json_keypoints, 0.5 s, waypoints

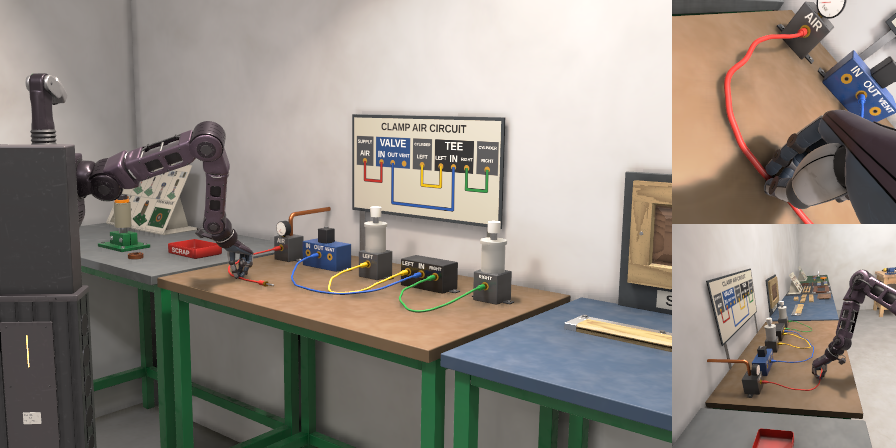R 211 -505 14, -2 -1 -100, 74 -68 0, 1, tips 13 31 105, 20 45 106, 5 44 105, -8 34 54, -18 33 48. Base. Camera -2134 -738 549, 99 -2 -16, -3 -100 0
{"arm": {"points": [213.5, -503.3, 133.6, 203.6, -498.0, 13.7, 218.8, -512.0, 13.6], "thumb": [12.9, 31.3, 104.9], "index": [20.2, 45.1, 105.5], "middle": [4.8, 44.0, 104.6], "ring": [-8.2, 34.2, 53.6], "little": [-17.9, 33.4, 48.2]}, "base": [0.0, 0.0, 0.000]}

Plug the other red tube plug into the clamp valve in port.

{"arm": {"points": [213.8, -502.5, 131.6, 195.5, -490.3, 11.6, 226.9, -519.8, 11.6], "thumb": [13.1, 20.6, 104.9], "index": [20.3, 57.8, 105.5], "middle": [5.2, 58.0, 105.5], "ring": [-8.2, 34.2, 54.3], "little": [-17.7, 33.4, 48.2]}, "base": [0.1, 0.2, 0.000]}
